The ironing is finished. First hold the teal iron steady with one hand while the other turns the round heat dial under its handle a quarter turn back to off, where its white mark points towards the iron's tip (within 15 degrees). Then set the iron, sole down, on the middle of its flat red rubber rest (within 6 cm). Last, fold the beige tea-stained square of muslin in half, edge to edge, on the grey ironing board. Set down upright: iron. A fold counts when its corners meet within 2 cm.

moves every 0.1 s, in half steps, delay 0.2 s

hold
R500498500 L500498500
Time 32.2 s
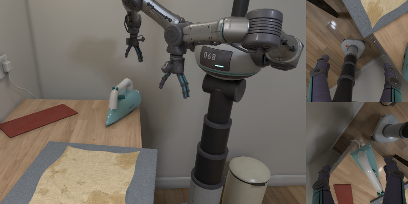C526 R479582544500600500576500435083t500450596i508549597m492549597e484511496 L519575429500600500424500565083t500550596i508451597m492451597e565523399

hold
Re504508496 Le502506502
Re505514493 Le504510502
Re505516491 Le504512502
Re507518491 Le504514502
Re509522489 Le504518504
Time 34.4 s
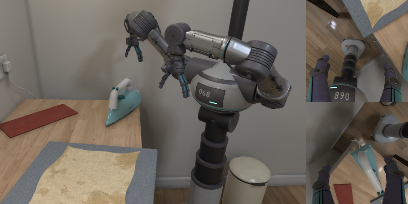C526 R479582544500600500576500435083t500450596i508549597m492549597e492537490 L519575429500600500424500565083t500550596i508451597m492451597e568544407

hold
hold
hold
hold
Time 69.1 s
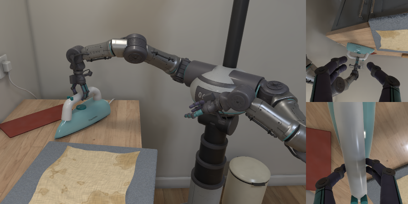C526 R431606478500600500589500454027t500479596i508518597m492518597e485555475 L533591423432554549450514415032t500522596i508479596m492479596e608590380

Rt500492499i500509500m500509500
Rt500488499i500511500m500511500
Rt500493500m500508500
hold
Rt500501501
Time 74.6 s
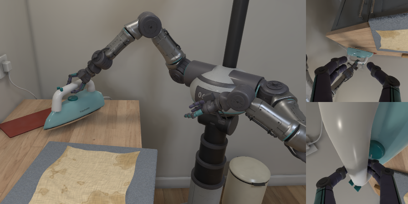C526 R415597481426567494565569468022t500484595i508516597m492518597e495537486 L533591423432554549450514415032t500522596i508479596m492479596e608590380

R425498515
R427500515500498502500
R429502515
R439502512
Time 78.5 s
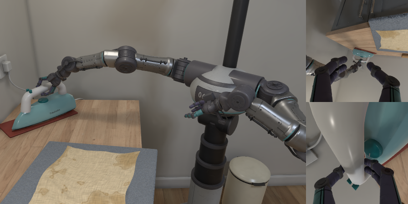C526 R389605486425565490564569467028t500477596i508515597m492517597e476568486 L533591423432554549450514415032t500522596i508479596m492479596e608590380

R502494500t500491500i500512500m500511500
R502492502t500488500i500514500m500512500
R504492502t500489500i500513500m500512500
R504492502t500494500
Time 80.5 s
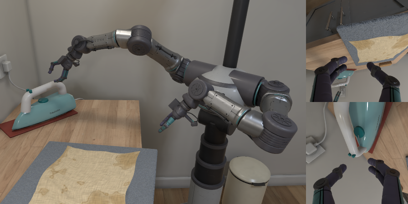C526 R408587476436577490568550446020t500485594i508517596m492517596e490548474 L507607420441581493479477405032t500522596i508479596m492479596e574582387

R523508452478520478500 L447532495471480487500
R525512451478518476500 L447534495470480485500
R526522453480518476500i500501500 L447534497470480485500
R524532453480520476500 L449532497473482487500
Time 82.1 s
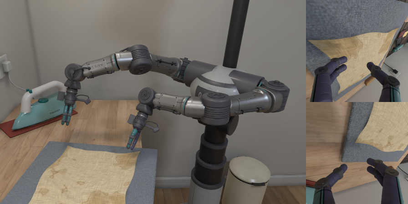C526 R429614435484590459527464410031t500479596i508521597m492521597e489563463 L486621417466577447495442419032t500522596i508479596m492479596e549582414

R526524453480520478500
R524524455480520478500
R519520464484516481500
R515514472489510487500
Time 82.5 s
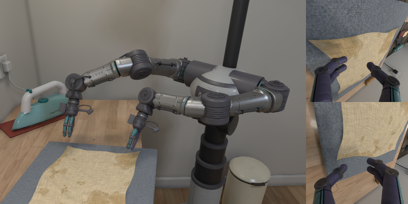C526 R435619424493585447506448415031t500479596i508521597m492521597e489567461 L486621417466577447495442419032t500522596i508479596m492479596e549582414

R509508485493506493500
R504502496
hold
hold
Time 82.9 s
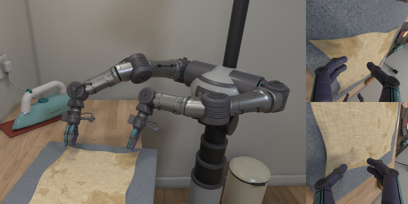C526 R438622419496581442494442419031t500479596i508521597m492521597e489569460 L486621417466577447495442419032t500522596i508479596m492479596e549582414

R500510496 L500512496
R499522492 L499524492
R499528490 L499528490
R499526490 L499528490
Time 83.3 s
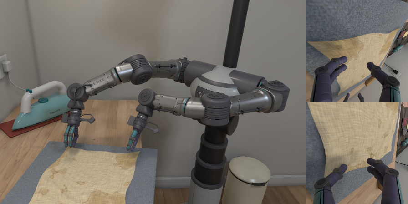C526 R438625418496581442495442419031t500479596i508521597m492521597e489571460 L485625416466577447495442419032t500522596i508479596m492479596e549583414

R499520494 L499520494
R500512500 L500512500
hold
R500502500 Li500499501
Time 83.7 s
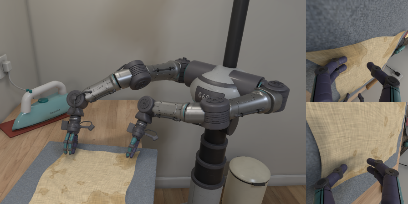C526 R437629417496581442495442419031t500479596i508521597m492521597e488575460 L485628415466577447495442419031t500522596i508479596m492479596e549586414

Rt500498501
Li500498501
Rt500497501 Li500497501
L500502498
Rt500496501
Li500496501
hold
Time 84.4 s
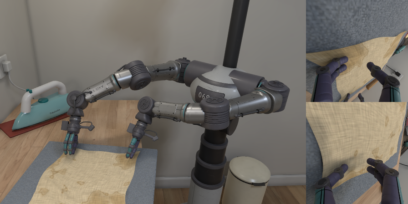C526 R437629417496581442495442419030t500479596i508521597m492521597e488575460 L485628415466577447495442419031t500522596i508480596m492479596e549586414

Rt500495500
Li500495501
R500502500 L502504500498500500500
R505500508t500495501 L507502505
R513500515 L513502511i500494501
R520500520t500494501 L520500520i500493501
R523500526t500494501 L523500526i500492501
R527500530 L525502528i500492501
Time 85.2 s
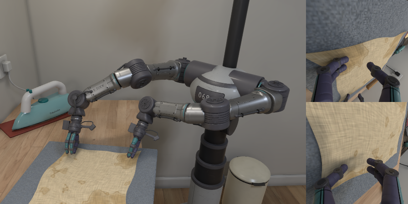C526 R440629419496581442495442419030t500479596i508521597m492521597e490571459 L488629417465577446495441419031t500522596i508481597m492479596e550586413

R529502531t500494501 L527502530i500492501
R527502532 L527500530i500491501
R525500530t500493501 L525500528i500490501
R520500524e505476508 L520502524
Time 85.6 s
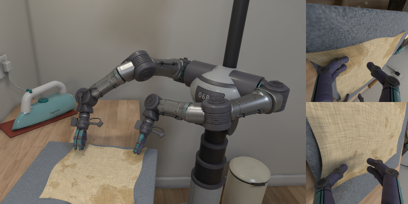C526 R445629425496581442495441419030t500479596i508521597m492521597e493563459 L493629423465577446495441419031t500522596i508481597m492479596e550586412

R516500519 L518502518i500490501
R510496515t500493501 L512496515
R503492512 L505490514502500498500i500489501
R499488514504500500500 L504488516508498495500
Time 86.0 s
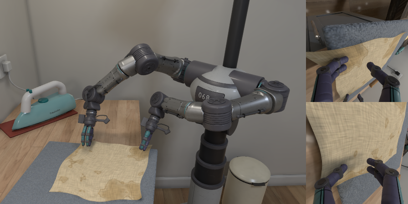C526 R449628430496581442495441419033t500477596i508521597m492521597e494559460 L497628427465577446495441419032t500522596i508479597m492479596e550586412

R496486520510500499500 L504488520512496495500
R492490525514500499500t500503500 L508490521517496492500i500503499
R492496525516500498500t500505499 L510494523521494488500i500507499
R493498527518500498500t500505499 L510498523523494486500i500507499
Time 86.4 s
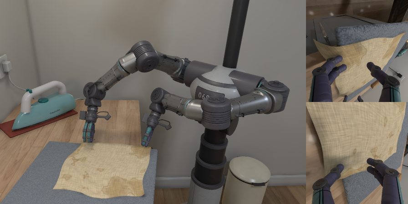C526 R448626435497585447494447415037t500473597i508521597m492521597e495557460 L498626432470583452494449414035t500522596i508471597m492479596e550585413

R493498527518500500500 L510498523523494488500
R494500521516500500500 L510498519519496490500
R493500515512500499500 L508500515515496492500
R497500508 L505500508510498495500i500501500
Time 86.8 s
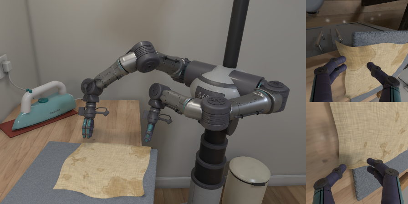C526 R447626440497590457494457410032t500477596i508521597m492521597e495558459 L500626436479591464494462408032t500522596i508478597m492479596e550586413

R500500504502500500500
hold
hold
hold
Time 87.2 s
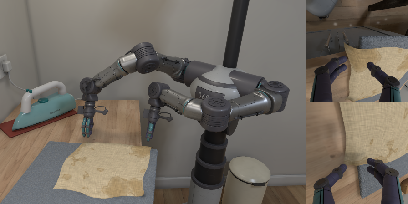C526 R446626441498592461494461408032t500477596i508521597m492521597e495559459 L501626438482594469494468406032t500522596i508478597m492479596e550587413

hold
L500500500
L498500500
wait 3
R500510498t500503500i500498500m500498500 L498512498t500498500i500503500m500503500
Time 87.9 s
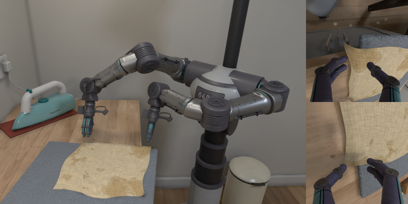C526 R446626441498592461494461408032t500477596i508521597m492521597e495559459 L501626438482594469494468406032t500522596i508479597m492479596e550587414

R500522496t500508498i500494499m500494499 L496526496t500492498i500506499m500506499
R499528494t500501500i500499500m500499500 L495530494t500499500i500501500m500501500
R499526492t500505499i500496499m500496499 L497528494t500496500i500503500m500502500
R499518488t500498501i500501501m500501501 L499520490t500502501i500499501m500499501
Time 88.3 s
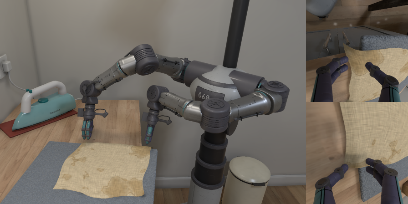C526 R446630440498592461494461408024t500482595i508518596m492518596e494561458 L500630437482594469494468406024t500517595i508482596m492482596e550589414

R499512486 L499510486
R499506488 L499506486i500499500
R501504492m500501500 L499504490
L499504494
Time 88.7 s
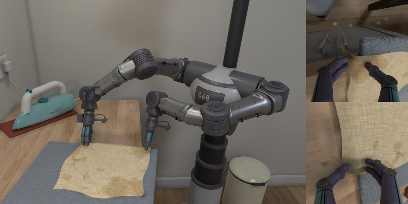C526 R445633438498592461494461408027t500481596i508519597m492519597e494564458 L499633434482593469494468406025t500517595i508481597m492481597e550590413

R500502498 Lt500504501
hold
Lt500505502
Lt500505502
Rt500502500i500498500m500498500 Lt500502502i500501500m500502500
R500500500t500505500i500495500m500495500 L500504500t500497501i500505500m500505500
R500500502 Lt500496501m500505500
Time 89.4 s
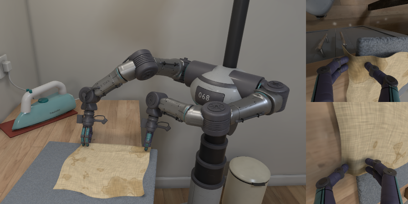C526 R446633437498592461494461408026t500481596i508518597m492518597e494565458 L499633434482593469494467406025t500518596i508481597m492481597e550590413

Rt500505500i500494500m500495500 L500502502t500495500i500505500m500505500
R500500504t500508498i500492498m500493498 Lt500493498i500505499m500505499
Rt500522489i500480492m500480492 L500502504t500477489i500516494m500517493
R500500504t500530477i500471484m500472484 Lt500467477i500525487m500525486
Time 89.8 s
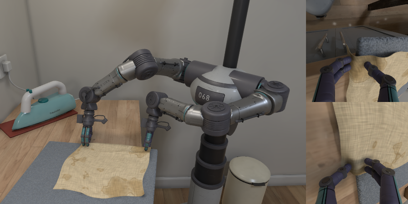C526 R446633437498592461494461408017t500487596i508516597m492516597e494564458 L499633434482593469494467406019t500517596i508487596m492487597e550590413

Rt500521485i500477488m500478489
Rt500509495i500488495m500487495 Lt500482488i500514493m500512494
Rt500503500i500494499m500492498 Lt500488494i500509496m500506498
Rt500500501i500497500m500495499 Lt500493498i500505499m500502500
Rt500498502i500498500m500497500 Lt500496500i500502500m500500501
R498504500t500497502i500499500m500498500 Lt500498500i500500501m500498501
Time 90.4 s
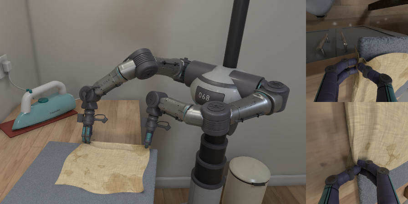C526 R446633438497592461494461408000t500498592i508505595m492506595e494564458 L499633435482593469494468406000t500506593i508495595m492497594e550590413

Rt500498502 Lt500498500i500501500m500499501
Rt500503500i500496499m500495499 L500504502t500493498i500505498m500503499
R498502502t500506498i500494498m500493497 Lt500492497m500505498
Ri500493498m500492497 L500502502i500506498
R498502502t500506497 L500502504m500505498
R500502504i500492497
R500502504t500507497m500492497 L500502504t500491496
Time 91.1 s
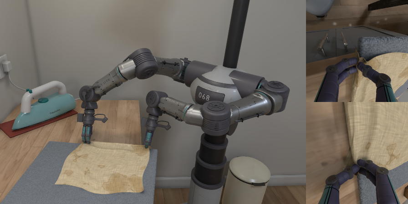C526 R446632438498592461494461408000t500498593i508506595m492506595e494564458 L499633435482593469494467406000t500506593i508495595m492497594e550590413

R498500504 Li500506497m500505498
L502500504
Rt500507496m500491496
R500500502i500491496 L500502502t500491496
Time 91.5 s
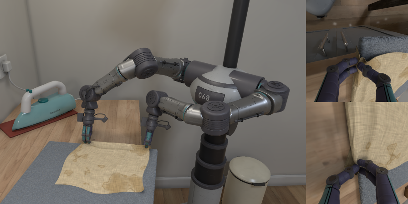C526 R446632439498592461494461408000t500498593i508506596m492506596e494563458 L500633435482593469494468406000t500505594i508496595m492497595e550590413

L500502502m500506497
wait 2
R500492504 L501492506498500504500
R499482508 L501484510499502508500
R500476516 L504476516497506512500i500507497
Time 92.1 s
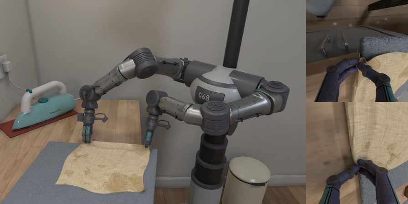C526 R446631440498592461494461408000t500498593i508505596m492506596e494563458 L499631436480593468494467406000t500505594i508496595m492497595e550589413

R502476524498500500500 L504474524496508518500
R503478534 L505478536494510525500t500491495
R504484540498500500500 L506484542495510527500e498502504
R503490536 L506488538494510525500e497508508
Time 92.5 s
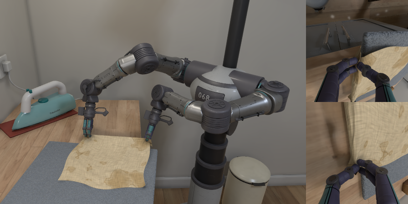C526 R446626446497592460494460409000t500498593i508505596m492506596e494558460 L500627442464587467493463407000t500505594i508496595m492496595e550587413

R501492528 L505492528496508520500e498502504
R502496516 L502496516497504512500
hold
hold
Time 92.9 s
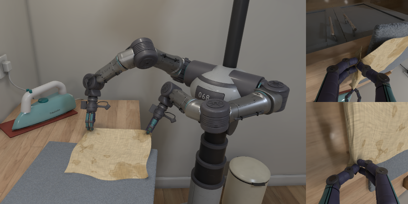C526 R446625450497591460494460409000t500498593i508505596m492506596e494555462 L500625447452581467494459409000t500505594i508496595m492496595e550588414

hold
hold
R499482492 L501484492500498496500
R498466482 L498466482499496492500
R497456468500502502500 L497456470499494488500
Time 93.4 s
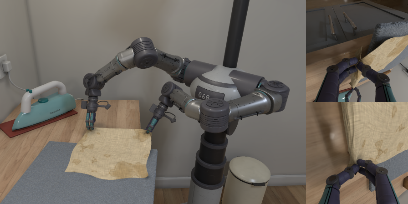C526 R446624450497591460494460409000t500498593i508505596m492506596e494555462 L500624447453582466494459409000t500505594i508496595m492496595e550587414

R496452458498502504500 L496452458498492484500
R495456448499502506500e511494491 L493456448500492480500e507458487
R494466440501502506500e517502484 L492464442500490478500e505458491
R496480434501502506500 L492480438498488476500e504472496
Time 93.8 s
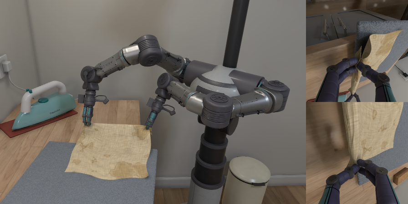C526 R445614441495591459494459409000t500498593i508505596m492506596e498552460 L499614438465587464494460409000t500505594i508496595m492496595e550580411

R495496432501502506500 L492496435497488474500e500476502
R496512436 L492512438498490476500e500490502
R497524444500500504500 L493522444498490482500e498506502
R495530450498500504500 L495532452499492486500e496514502
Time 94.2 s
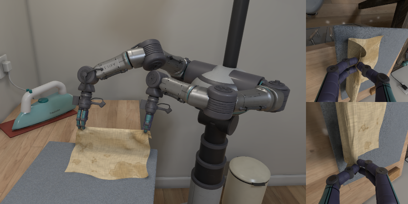C526 R444614425490591460495460409000t500498593i508505596m492506596e500557455 L498613423487591460495459409000t500505594i508496595m492497595e551575411

R496534458498502504500 L496536458499494488500
R497536464 L495534464499496492500
R497534468 L497534468499498494500
R498532476 L497532474500498496500
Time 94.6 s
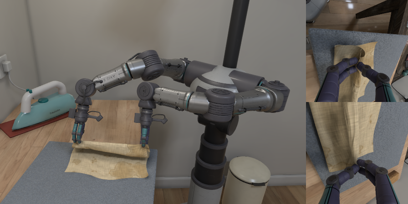C526 R443621416488591460495459409000t500498593i508505596m492506596e499566453 L497621414496591459495459409000t500505594i508496595m492497595e550579412

R498528480 L498528480
R498526484 L499526486
R499524486 L499524488
R499518490 L499520490
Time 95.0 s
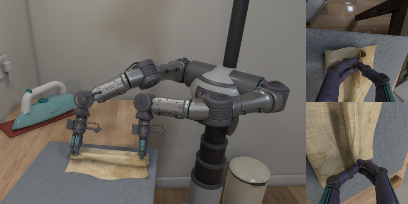C526 R443627412488591460495459409000t500498593i508505596m492506596e496573453 L496627410498591459495459409000t500505594i508496595m492497595e550583412

R501514494 L501514492
R502508496
L500502498
L500500500
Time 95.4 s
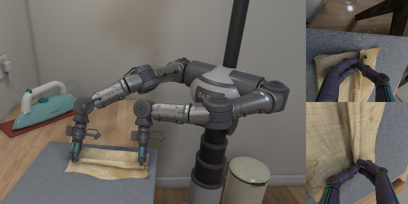C526 R443630410488591460495459409000t500498593i508505596m492506596e495577453 L496630408497591459495459409000t500505594i508496595m492497595e551584411

hold
hold
R501486508 L503486506
R503472514 L503472514
R506460522 L506460522
